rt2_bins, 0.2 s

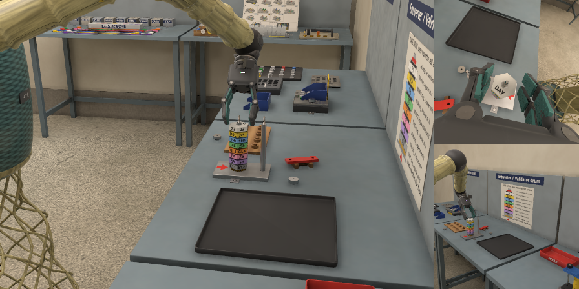R 761 60 166, -8 -67 -74, -99 12 0, 59. Base. Camera 799 -1257 591, -7 93 -36, 100 7 -1

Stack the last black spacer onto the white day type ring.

0 130 145 133 128 128 139 121 128 128 128
